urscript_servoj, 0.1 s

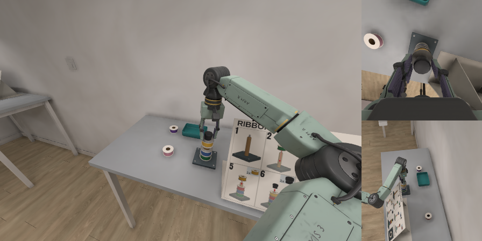R joints 54 109 -70 94 -68 108 -141, 706 -27 153, 0 0 -100, 14 -99 0, 46. Torso joints 549. Base. Camera 245 16 483, 85 15 -50, 18 -98 0
servoj([0.9425, 1.9061, -1.2158, 1.6413, -1.1939, 1.8768, -2.4606])
rq_move(158)
set_torso([0.549])
set_base([0.000, 0.000, 0.0000])

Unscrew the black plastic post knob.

servoj([0.9628, 1.9614, -1.2641, 1.6407, -1.1472, 1.8237, -2.0185])
set_base([0.000, 0.000, -0.0003])
